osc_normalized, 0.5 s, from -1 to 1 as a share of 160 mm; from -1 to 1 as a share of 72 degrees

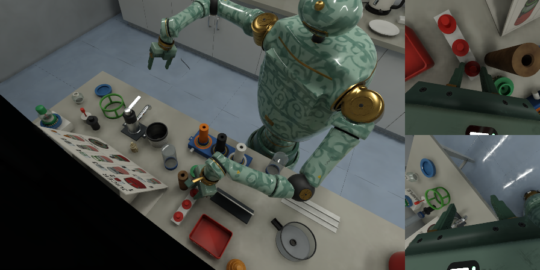R 482 -480 178, 32 -15 -93, -94 0 -33, 80. L 596 116 41, 36 -10 -93, -22 -97 2, 36. Base. Camera 743 398 898, -29 -48 -82, -88 48 3

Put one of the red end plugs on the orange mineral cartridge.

[0.000, 0.000, 0.000, 0.000, 0.000, 0.000, -0.46, -0.017, -0.009, 0.120, 0.000, 0.001, -0.004, 1.00, 0.000, 0.000, 0.000]
